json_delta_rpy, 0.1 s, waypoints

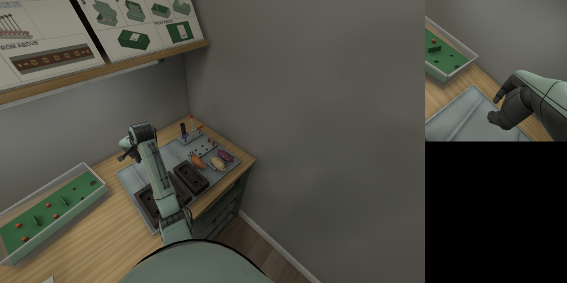R 674 199 144, 5 4 -100, 80 60 6, 11, tips 19 35 148, 21 78 150, 8 52 89, -13 48 79. Base. Camera 108 -22 748, 68 -19 -71, -27 -96 0

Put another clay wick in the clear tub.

{"arm": {"position": {"x": 21.2, "y": -99.8, "z": 0.7}, "rotation": {"roll": -0.1, "pitch": 0.1, "yaw": -7.0}, "thumb": {"thumb_x": 0.2, "thumb_y": 0.8, "thumb_z": 0.1}, "index": {"index_x": 0.0, "index_y": -1.2, "index_z": -0.1}, "middle": {"middle_x": -0.1, "middle_y": 0.1, "middle_z": 0.2}, "ring": {"ring_x": 0.0, "ring_y": -0.1, "ring_z": 0.0}}, "base": {"forward": 0.3, "left": 0.0, "turn_left": 0.0}}
